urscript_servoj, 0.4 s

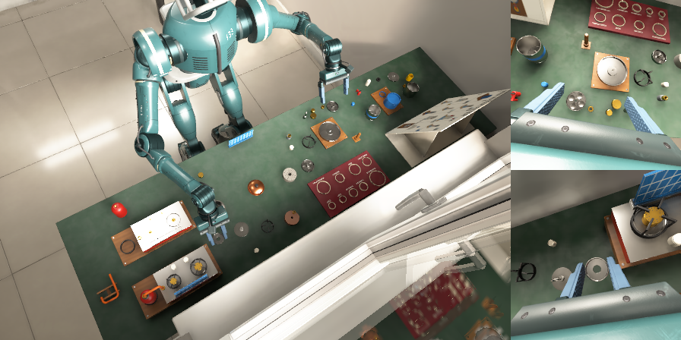R joints 56 27 -36 64 -145 73 20, 691 -298 76, 54 -3 -84, -6 -100 -1, 41. L joints -16 56 31 124 -119 82 9, 407 429 124, 57 -5 -82, -8 -100 0, 110. Torso joints 317. Base. Camera 915 -411 1299, -29 28 -92, 52 85 9
servoj([0.9800, 0.4771, -0.6342, 1.1203, -2.5279, 1.2802, 0.3557]) # right
rq_move(161) # right
servoj([-0.2739, 0.9716, 0.5374, 2.1690, -2.0706, 1.4385, 0.1598]) # left
rq_move(0) # left
set_torso([0.317])
set_base([0.000, 0.000, 0.0000])

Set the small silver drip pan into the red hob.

servoj([0.9013, 0.6771, -0.5532, 1.3932, -2.5273, 1.4703, 0.5710]) # right
rq_move(169) # right
set_base([0.000, 0.000, -0.0001])
